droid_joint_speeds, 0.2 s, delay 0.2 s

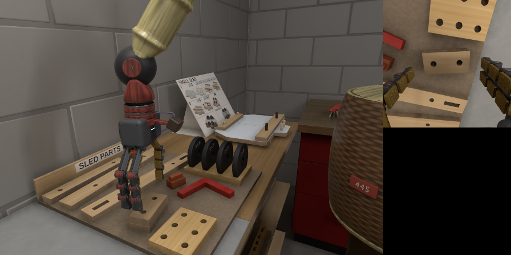R joints 17 38 34 74 1 34 20, 640 -189 87, 0 1 -100, 61 79 1, 120. Torso joints 424. Base. Camera 707 321 390, -32 -90 -29, -94 34 -3

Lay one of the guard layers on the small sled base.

[0.00, 0.10, 0.02, -0.05, 0.00, -0.08, 0.00, 0.09, 0.000, 0.000, 0.000, 0.00]
